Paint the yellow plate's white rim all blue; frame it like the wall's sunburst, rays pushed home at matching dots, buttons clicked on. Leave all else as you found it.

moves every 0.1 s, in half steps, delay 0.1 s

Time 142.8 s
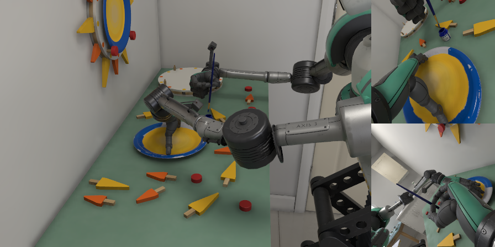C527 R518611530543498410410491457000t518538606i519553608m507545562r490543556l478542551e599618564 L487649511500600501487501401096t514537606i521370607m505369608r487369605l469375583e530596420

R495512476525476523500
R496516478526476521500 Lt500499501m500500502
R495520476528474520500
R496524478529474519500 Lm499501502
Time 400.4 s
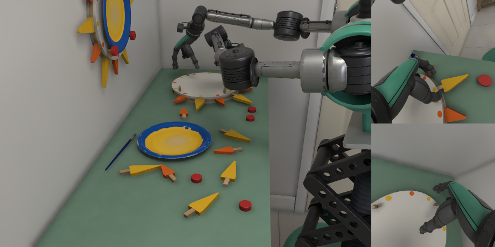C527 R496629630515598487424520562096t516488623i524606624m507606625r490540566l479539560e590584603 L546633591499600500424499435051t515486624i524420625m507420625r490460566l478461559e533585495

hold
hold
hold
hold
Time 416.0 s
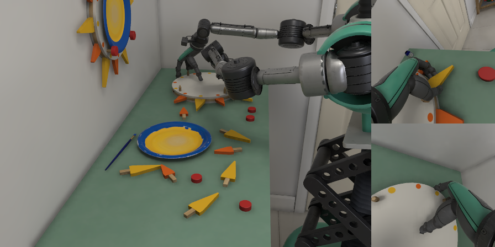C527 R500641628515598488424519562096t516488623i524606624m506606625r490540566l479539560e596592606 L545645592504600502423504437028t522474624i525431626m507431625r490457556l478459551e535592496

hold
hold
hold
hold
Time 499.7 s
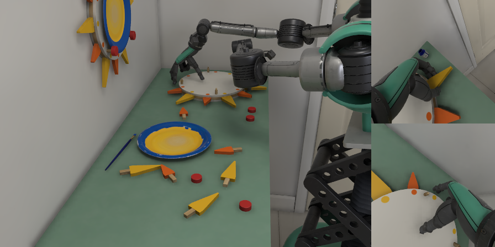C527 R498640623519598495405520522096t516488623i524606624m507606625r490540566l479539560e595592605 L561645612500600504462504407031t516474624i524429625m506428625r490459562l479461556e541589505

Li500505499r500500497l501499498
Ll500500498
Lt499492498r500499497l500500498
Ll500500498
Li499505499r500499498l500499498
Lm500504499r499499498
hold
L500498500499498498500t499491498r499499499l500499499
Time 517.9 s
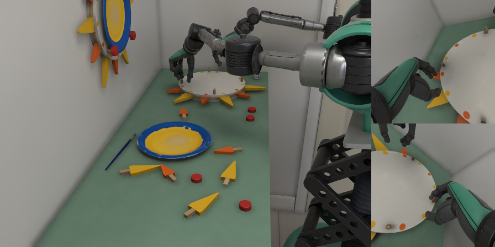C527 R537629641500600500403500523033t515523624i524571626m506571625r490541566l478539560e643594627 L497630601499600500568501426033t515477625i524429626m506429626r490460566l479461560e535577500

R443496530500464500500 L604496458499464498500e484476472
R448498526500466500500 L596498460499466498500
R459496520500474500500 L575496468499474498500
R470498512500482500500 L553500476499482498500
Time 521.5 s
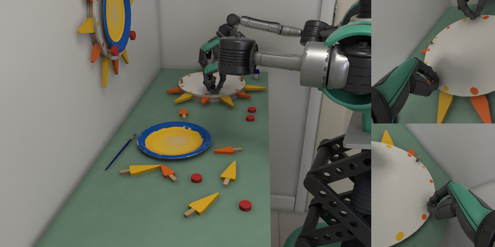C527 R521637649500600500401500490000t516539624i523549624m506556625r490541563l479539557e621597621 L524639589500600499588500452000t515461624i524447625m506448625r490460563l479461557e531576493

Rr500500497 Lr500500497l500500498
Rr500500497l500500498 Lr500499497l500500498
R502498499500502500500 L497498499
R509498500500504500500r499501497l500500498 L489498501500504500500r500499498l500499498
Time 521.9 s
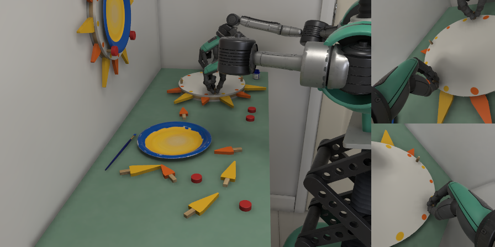C527 R521637649500600500401500490000t516538624i523549625m506556625r491541560l479540554e621597621 L524639589500600499588500452000t515462624i524447625m507448625r490460559l479461554e531576493

R513498500502506499500 L479498502500506500500t501490497i499506498m499504498r500499498l500499498
R518498500502508499500 L470498502500508500500t501489496
R522500500500510500500t500509497i500497499m499490495r500501498l500501499 L463498502501508502500t501486495r500499499l500499499
R524500499500512500500t500510497m499489495 L460498504501510502500t501483494m500504498r499499499l500499499
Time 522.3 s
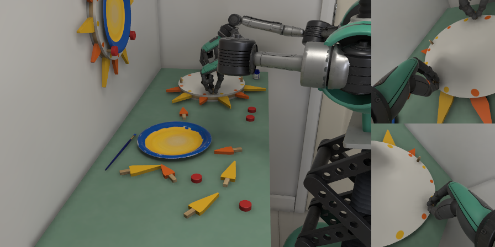C527 R523637649500600501400500493000t516540623i523549625m506558626r490541557l479540552e624598622 L521639590500600499586500449000t515464625i524449625m506449625r490458557l478460552e531576492

R526500498499512498500r500501499l500501499 L457498508500512500500t501483495i498506498m500505498
R527500496499512498500i499496498m500488494r500501499l500501499 L453498509500512500500
R528500493499514498500t500508497 L452498512501512502500r500499500
R527500491500514500500 L452500515501514502500e503500505
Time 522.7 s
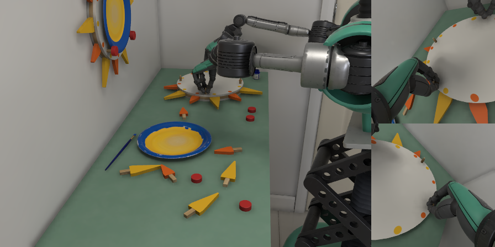C527 R528637649500600501400500501000t516541624i524548625m506558626r490542556l478541551e630598624 L514638591500600499581499442000t514464625i524450625m506450625r490458556l478459551e530577492

R527500487500514500500m499489495 L452500517502514499500
R525500483497514499500e537490508 L452500519503514501500
R524500481497514499500 L455500522501514502500
R522500480499512498500 L456500524501512502500
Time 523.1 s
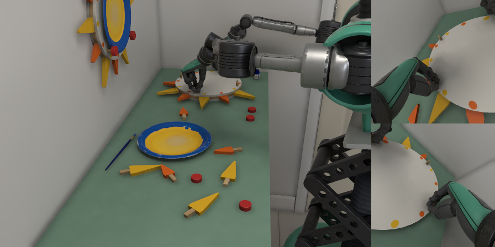C527 R533637647500600501401500511000t515541623i524548624m506558626r490543556l478542551e638598625 L505638594500600499576499435000t513465625i524451625m506450625r490457556l478459551e531578493

R521500479500512500500m499488494 L460500524500512500500
R516500479500512500500m499489495 L463500525501512502500
R514500480497510499500m499488494 L468500525503512501500
R513500480497510499500 L472500525503510501500
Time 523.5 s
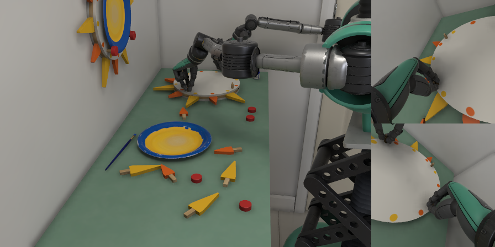C527 R537637644500600501402500520000t515541623i523546624m506557626r490543556l478542551e644596626 L498638598500600499570499428000t512465625i524451625m506450625r490457556l478459551e534580498

R511500481500508500500 L476500523500508500500
R509500482500508500500 L479502521501508502500
R506500486t502511496m501492496 L486502518
L494502510503504501500
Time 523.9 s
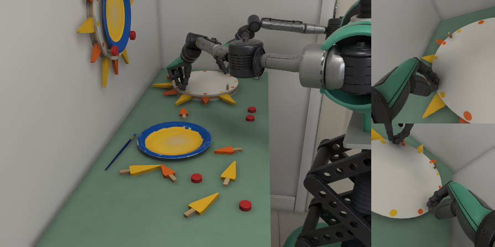C527 R539637641500600501404499526000t514541623i523547624m505556626r490543556l478542551e647596627 L493638602500600499565499424000t511465625i523451625m506450625r490457556l478459551e539581505

hold
hold
L502502504
R500500500500500500500 L500500500
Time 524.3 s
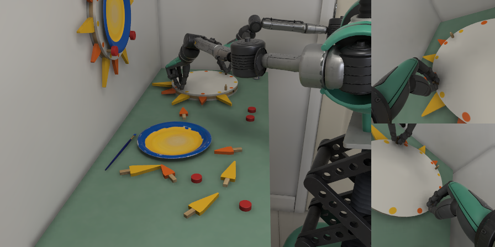C527 R540637640500600501404500527000t514542623i523547624m506556626r490543556l478542551e647595627 L492638603499600500564500423000t511464625i524451625m506449625r490457556l478459551e541582507

hold
Lt505485494i498506497m499507496
hold
Lt504488496m500506497
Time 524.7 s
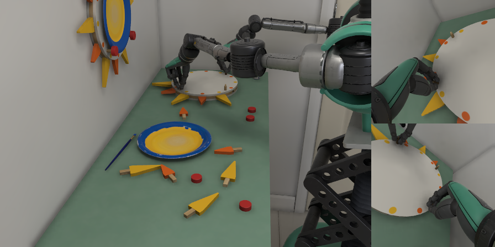C527 R540637640500600501404500527000t515542623i523547624m506556626r490543556l478542551e647595627 L492638603500600500564500423000t512463625i524450625m506449625r490457556l478459551e540582506

R499500498t501505498i499502500m500496497r500500501l500500501 L501500502t502495499i499503499m500501499
R498500496t501493500i501512502m500506499r500498506l501497503 L504500503t500501501i500501500m501497502
Rt500482501i501522502m500514500r500498505l501498505 Lt500502501i500499500m500496502
R498500496t500479501i502523502m500514500r500498508l501498507 Lt500502500i500499499m500495501
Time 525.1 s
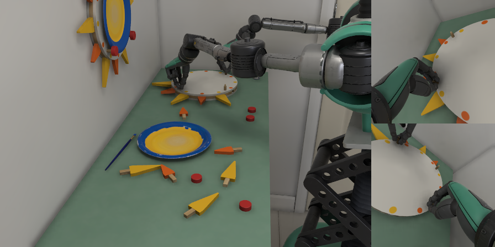C527 R540637640500600501404500527000t515542623i523548624m506557625r490542557l478541552e647595627 L492638603499600500564500423000t512463624i524448625m506451624r490457556l478459551e541582506

Rt500485501i501521501m500512500 Lt500503500i499498500m500494501
Ri500508500m500504500r500500504 Lt500505500i500496500m500491501
Ri499502500r500500502l500500502 Lt501509500i500488500m501484502r500500503l501502503
Ri499498500 Lt502512500i501481499m501479500r500503506l501502505
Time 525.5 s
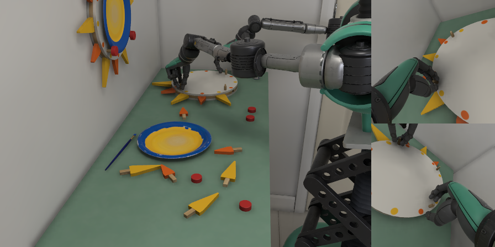C527 R539637640500600501404500527036t515522624i525573626m506573625r490540565l479539559e647596627 L492638604500600500564500423006t512466625i524445626m506446625r490457556l478459551e541582506

Lt503510500i499485500r500501504l500501504
Li499492500m500493500r500503504l500501502
Lr500502503l500500502
Lm500503500r500502503
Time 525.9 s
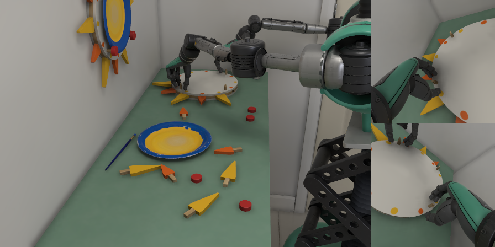C527 R540637640500600501404500527035t515522624i524571626m506572625r490540566l479539560e647595627 L492638604500600500564500423035t515477625i524428625m507426625r490459561l478460555e541582507

L500498500m500502500r500500502
Lr500500502l501500502
R500496500 L500494500r500499502
R500494500 L500488500
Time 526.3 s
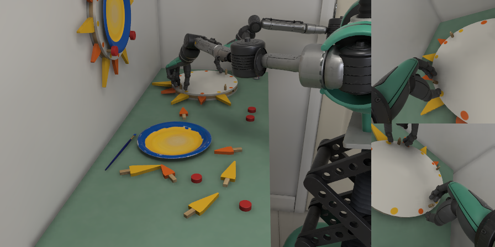C527 R540637640500600501404500527035t515522624i524571626m506572625r490540566l479539560e647595627 L492638604500600500564500423035t515478625i524428625m506429625r490461565l479461558e541582507

R499478498 L502470499l500500501
R499462498t500498501i500502500m500502500 L503452496t500501499i500499500m500498500l500500501
R486454498499506498500t500493501i500508500m500508500 L501454475500490500500t500504499i500496500m500495500
R468462498497516495500t500487500i500513500m500513500 L504474449499476498500t500504500
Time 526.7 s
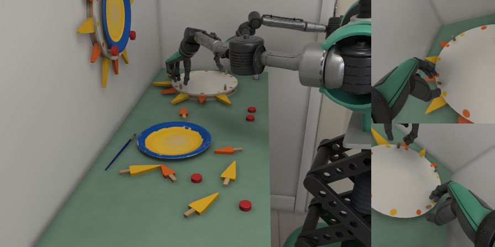C527 R539632640500600501404500527037t515521624i524572626m506573625r490540566l479539560e647595627 L492632603500600500564500423036t515479624i524428625m506428625r490460566l479461559e539579505

R445478496496524491500t500484500i500517500m500517500 L503494425499464498500
R426492494497532490500t500482500i500518500m500518500 L503502416499460498500e455478422
R417500494497536488500t500482500i500518500m500518500 L504506409499458498500
R413500496495538489500t500483498i500514499m500517500 L506506408499458498500
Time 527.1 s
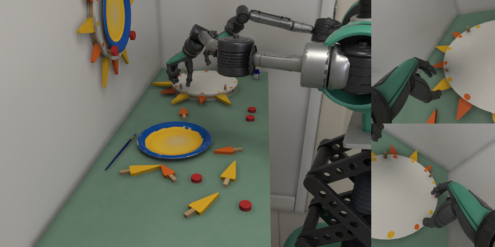C527 R528629639506600497410507544076t515502625i524593626m506593626r490540566l479539560e633596625 L493630589500600500580500441043t515482625i524424625m506424625r490460566l479461559e530575491

R416500497495538489500i500510498 L506506408497458499500
R416500497496536491500 L507506410497458499500
R422502496496534493500 L505506415499462498500e486490449
R429502497495532494500 L504504422499464498500e490490452
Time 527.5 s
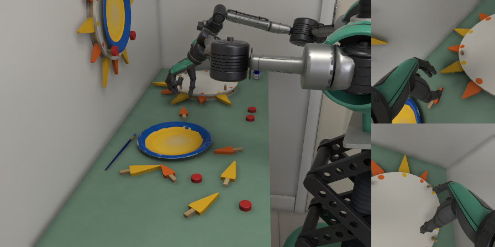C527 R511629638512599490425516564096t515488623i524604625m506606626r490540566l479539560e610594617 L494632571500600500594500466043t515483625i524424625m506424625r490460566l479461559e525573478

R445500498496526495500 L504502440496472497500e494492470
R463500498498518496500 L505504460496480497500
R483500502 L503502479
R495500503
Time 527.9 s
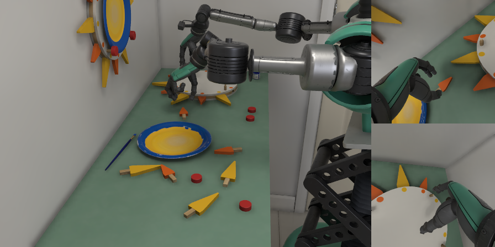C527 R501629637514598484437521575096t515488623i524604625m506607626r490540566l479539560e593586605 L495632560501600500599499483043t515483625i524424625m506424625r490460566l479461559e523572470

hold
L501500502500500500500
L500500500
hold
hold
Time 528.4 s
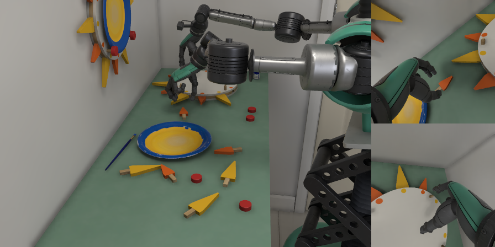C527 R501629638513598485437520575096t515488623i524604625m506607626r490540566l479539560e592586604 L495632559501600499599499483043t515482625i524424625m506424625r490460566l479461559e523572470

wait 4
L500526500500496500500
L502552499
L502560499500496500500
L501546502
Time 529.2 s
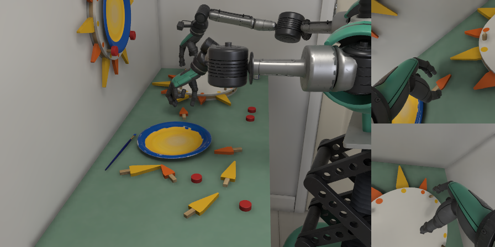C527 R501629638513598485437520575096t515488623i524604625m506607626r490540566l479539560e592586604 L495639559501600499599499485043t515482625i524424625m506424625r490460566l479461559e523575470

L501534502500498500500
L502528499e501508506
L502516499
hold
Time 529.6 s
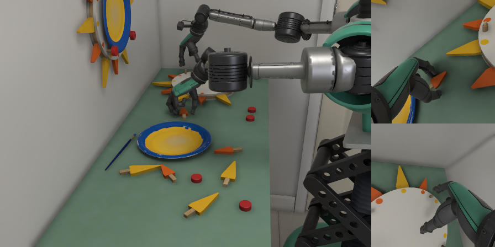C527 R501629638513598485437520575096t515488623i524604625m506607626r490540566l479539560e592586604 L495646559501600499599498486043t515482625i524424625m506424625r490460566l479461559e523578472

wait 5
Lm500501501
hold
Li500500501
hold
hold
Li500500499
hold
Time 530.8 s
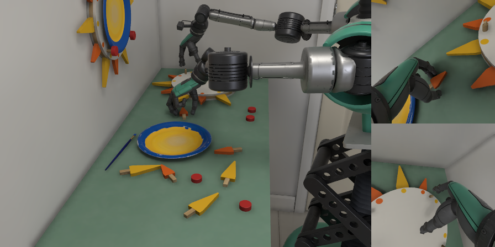C527 R501629638513598485437520575096t515488623i524604625m506607626r490540566l479539560e592586604 L495646559501600499599499486043t515483625i524424625m506424626r490460566l479461559e523578472

Lm500500499
hold
hold
hold
Li500500501
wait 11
Li500500499
Lt500497500i500503500m500501501
L499504498t500491500i500509500m500507501
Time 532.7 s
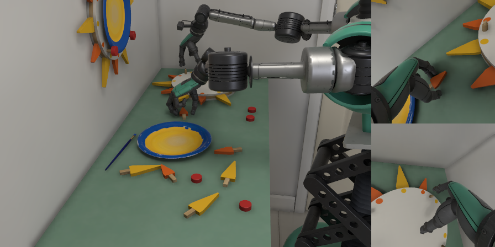C527 R501629638513598485437520575096t515488623i524604625m506607626r490540566l479539560e592586604 L495646559501600500599499486044t515483625i524424625m506424625r490460566l479461559e523578472

Lt500487499i500512500m500511500
L502504499500500500500t500488500i500513500m500513500
Lt500495500i500506500m500506500
Lt500499499i500502499m500501499
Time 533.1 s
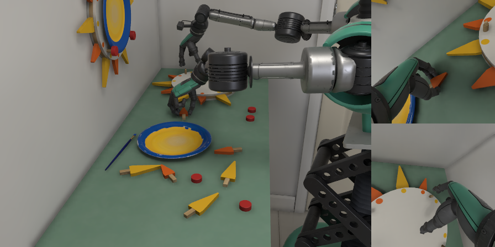C527 R501629638513598485437520575096t515488623i524604625m506607626r490540566l479539560e592586604 L495646559501600500599499486026t515474625i524434626m506433626r490460566l479461559e523578472

Lt501493497i499502498m500502498r500500499l500500499
Lt501489497i499504498m500504498r500500497l501500497
R498500501 L500502500t501488497i499506498m500505498
R496510506500502500500 L500486500500506500500i499506499r500500497
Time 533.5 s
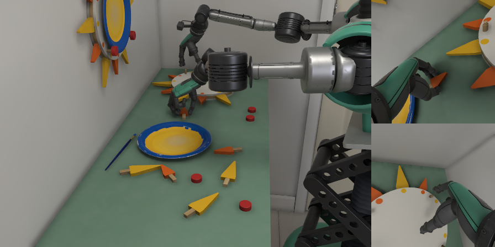C527 R501629638513598485437520575096t515488623i524604625m506607626r490540566l479539560e592586604 L495646559501600500599499486025t515473624i524433625m506432625r490460564l479461558e523578472

R494522514 L502466499500514500500r500500497l501500498
R495534513500502500500 L505458502500526500500l500500498
R498538505 L512466507500536500500r500500497l500500498
R502540499 L524478513500542500500r500500497l500500498
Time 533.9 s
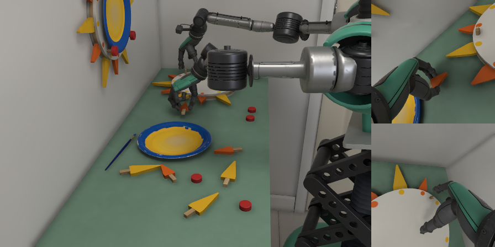C527 R500634640513598485438520576096t515488623i524604625m506607626r490540566l479539560e590585602 L496641560501600499597499474025t515472624i524434625m507432625r490460561l479461555e523576469

R502538499 L537488520500542500500e499488485
R505526497 L543494524500542500500r500499497l500499498e500490491
R507514492 L543496524500542500500e499494494
R508506494 L544498521500542500500e499500494
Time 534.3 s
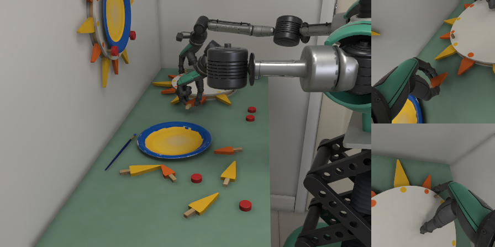C527 R500641639513598485438520576096t515488623i524604625m506607626r490540566l479539560e590588601 L503638563500600499585499447025t515472624i524434625m507432625r490460558l479460553e523574466

L544498521502542499500e499500494
L542498522502542499500r500499499l500499499
L542500522499542498500
L543498524500542500500
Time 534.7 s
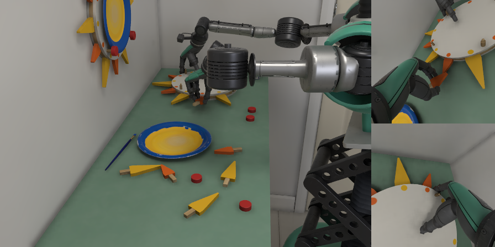C527 R501641639513598485438520576096t515488623i524605625m506607626r490540566l479539560e592590603 L511638568500600499566499425025t515472624i524434625m507432625r490459557l478459552e522574465

L543498524500542500500r499499499
Ri500502499 L544498521502542499500
L542498522502542499500
L542498522502542499500e502498513
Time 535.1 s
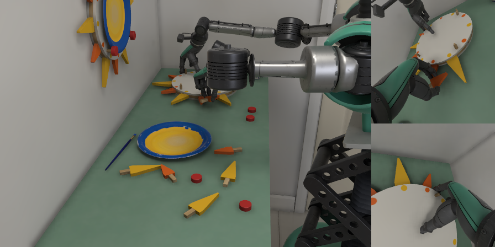C527 R501641639513598485438520576096t515488623i524604625m506607626r490540566l479539560e592590603 L520638572500600499541499409025t515472624i524434625m507432625r490458556l478459551e523575466

L543498524500542500500
L542498522500542500500
Ri500504499 L544498521500542500500
L542498522500542500500
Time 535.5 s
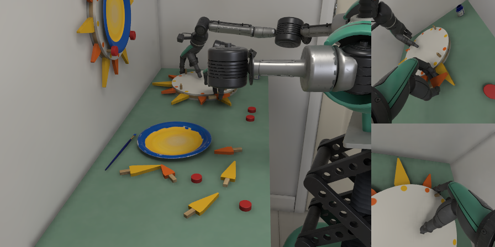C527 R501641639513598485438520576096t515488623i523604625m506607626r490540566l479539560e592590603 L528638577500600499513499401025t515472624i524434625m507432625r490458556l478459551e523575469

L542498522500542500500
Ri501500500 L543498524500542500500
Ri500499500 L542498522500542500500
L542500522500542500500
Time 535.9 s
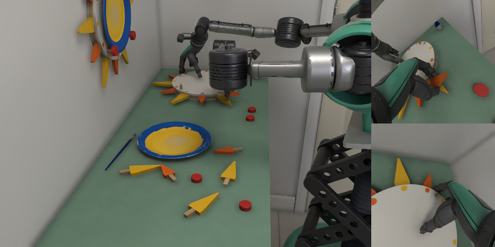C527 R501641639513598485438520576096t515488623i524607624m506607626r490540566l479539560e592590603 L537638581499600499484499401025t515472624i524434625m507432625r490458556l478459551e524577474

L544500521502542499500
L542498522502542499500
L542498522500542500500e514512542
L543498524500544500500e518510547
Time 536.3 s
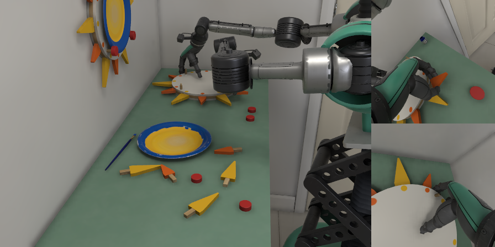C527 R501641639513598485438520576096t515488623i524606624m506607626r490540566l479539560e592590603 L545637586499600500456499410025t515472624i524434625m507432625r490458556l478459551e526582481

L542500522500542500500
L535504521500540500500
L527512518500534500500
L511524517500522500500
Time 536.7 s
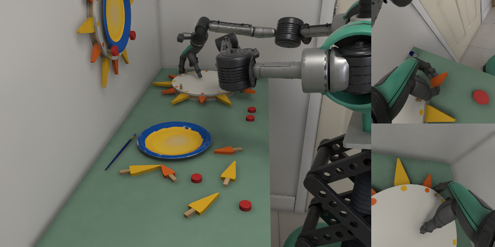C527 R501641639513598485438520576096t515488623i524606624m506607626r490540566l479539560e592590603 L553638590499600499432499427025t515472624i524434625m507432625r490458556l478459551e530584490

L497534517
L492528511
L497512504
L500500500501500502500
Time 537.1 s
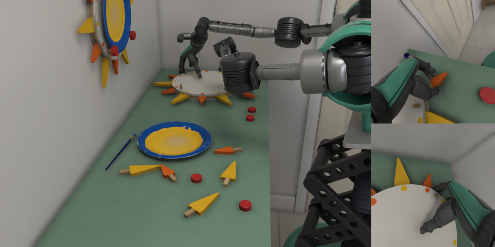C527 R501641639513598485438520576096t515488623i524606624m506607626r490540566l479539560e592590603 L553643593499600499427499431025t515472624i524434625m507432625r490458556l478459551e534588496

hold
hold
hold
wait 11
L495502513499494498500
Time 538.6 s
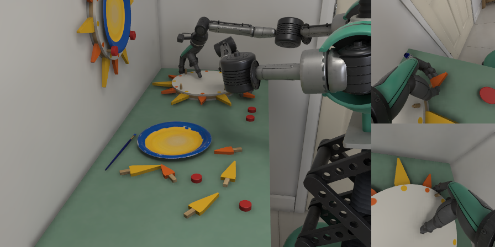C527 R501641639513598485438520576096t515488623i524606624m506607626r490540566l479539560e592590603 L553643593499600499427499431025t515472624i524434625m507432625r490458556l478459551e534588496

L492504524498488496500t502488497i499507498m499507498r500499500
L494504521499490498500t502487497
L497502508
L498500501
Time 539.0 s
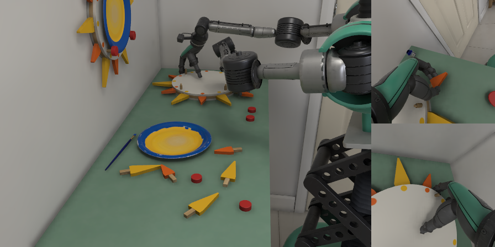C527 R501641639513598485438520576096t515488623i524606624m506607626r490540566l479539560e592590603 L552644596500600499431499427024t515473624i524434625m506433625r490457556l478459551e536588498

L498498501m500506498
L497498504
L495500504
L493500504
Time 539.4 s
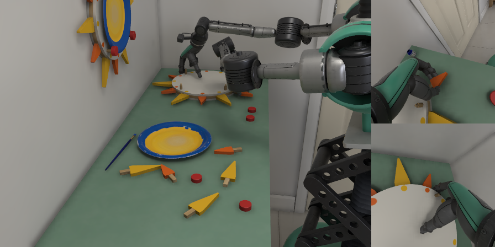C527 R501641639513598485438520576096t515488623i524606624m506607626r490540566l479539560e592590603 L551644597500600499431499427024t515473624i524434625m506433625r490457556l478459551e536588499

L493500504
hold
L495498503500498500500
hold
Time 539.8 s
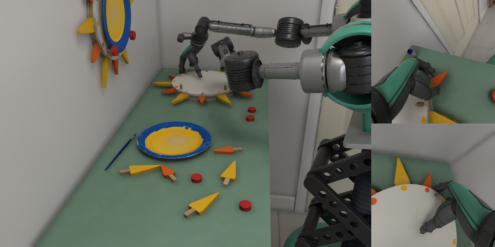C527 R501641639513598485438520576096t515488623i524606624m506607626r490540566l479539560e592590603 L551644597500600499431499428024t516472624i524434625m506433625r490457556l478459551e537589500

Lt499487496
L496500502
hold
hold
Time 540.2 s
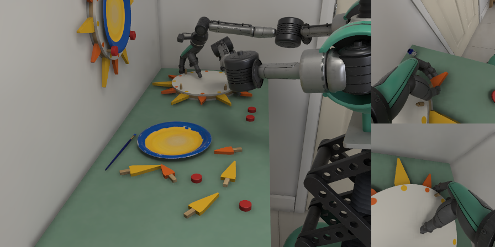C527 R501641639513598485438520576096t515488623i524606624m506607626r490540566l479539560e592590603 L550644597500600498432499427024t516472624i524434625m506433625r490457556l478459551e537588500

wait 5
Lt498487497
hold
hold
L502498499
L506498495501502502500
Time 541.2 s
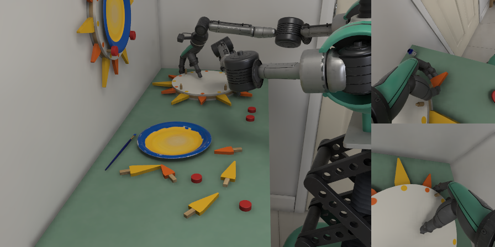C527 R501641639513598485438520576096t515488623i524606624m506607626r490540566l479539560e592590603 L551644597500600498432499427024t516472624i524434625m506433625r490457556l478459551e537589500

hold
L502500499502502499500
L497500504
L495500504
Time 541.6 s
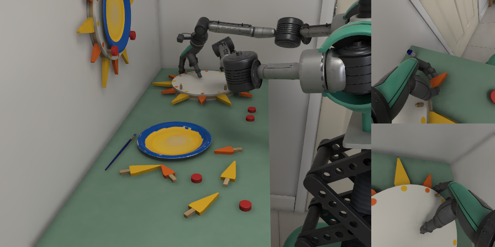C527 R501641639513598485438520576096t515488623i524606624m506607626r490540566l479539560e592590603 L551644597500600499431499428024t514473624i524434625m506433625r490457556l478459551e536589499

L494498505
L492500506
L494500505
hold
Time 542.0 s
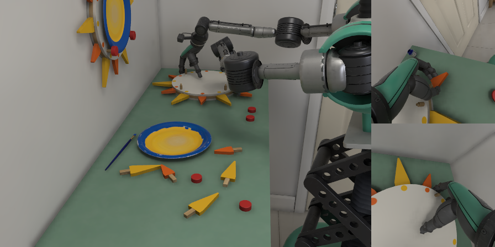C527 R501641639513598485438520576096t515488623i524606624m506607626r490540566l479539560e592590603 L550644598500600499431500428024t516473624i524434625m506433625r490457556l478459551e537589500

hold
hold
Lt497487496
hold
